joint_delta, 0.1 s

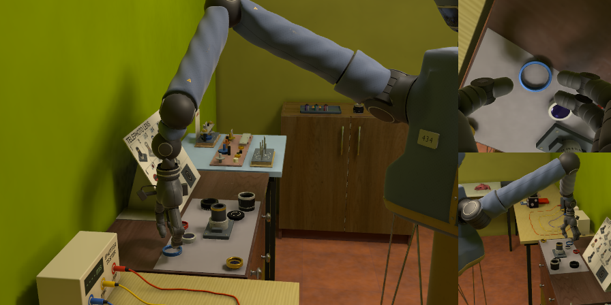R joints -49 138 26 106 -51 20 -109, 737 -424 40, -1 0 -100, -29 -96 0, 55, tips 0 -40 164, 15 38 165, -15 38 166. Torso joints 576. Base. Camera 1377 703 670, -57 -77 -29, -80 60 -1

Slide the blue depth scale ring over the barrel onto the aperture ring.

R496499499501503496501501t500500500i500500500m500500500 B500500500
